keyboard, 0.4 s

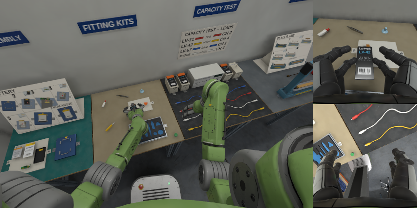R 225 669 353, -3 100 8, 99 4 -15, 126, tips 18 -74 147, 18 74 147, -18 74 147, -18 -74 147. L -158 803 480, -28 55 79, 94 0 33, 64, tips 18 40 141, 18 -40 141, -18 -28 148, -18 28 148. Base. Camera 875, 0 84 54, 100 0 0

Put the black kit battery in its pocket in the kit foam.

L> d21 r2 s98 e2
